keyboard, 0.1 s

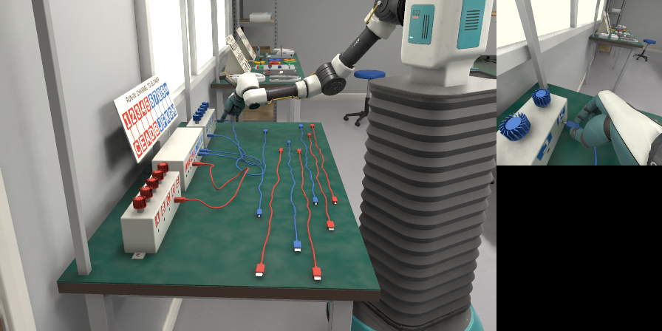R -110 457 1782, -51 86 3, 6 -1 100, 2, tips 16 34 125, 16 56 126, 6 45 63, -10 43 56, -22 42 51. Base. Camera 507, 0 35 94, 100 1 0

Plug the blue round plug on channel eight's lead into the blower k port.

> a2 s1 e1 x2
